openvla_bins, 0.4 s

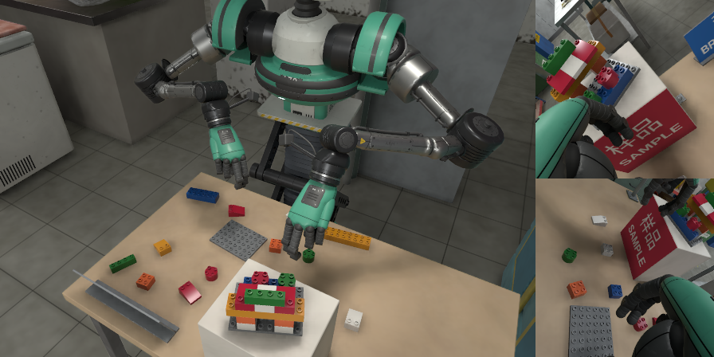R -81 -4 1012, 0 78 63, 40 58 -71, 43, tips 15 18 124, 24 76 125, 6 77 125, -10 40 66, -21 39 60. L 67 128 800, 1 78 63, 52 -54 66, 43, tips 15 -18 124, 23 -76 125, 6 -76 125, -10 -41 66, -22 -39 60. Base. Camera 812, 0 -78 -63

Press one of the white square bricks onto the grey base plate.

199 156 167 128 80 89 120 128 128 128 128 128 128 128 128 128 128 128 128 128 128 128 135 177 173 128 131 130 120 128 128 128 128 128 128 128 128 128 128 128 128 128 128 128 128 128 128
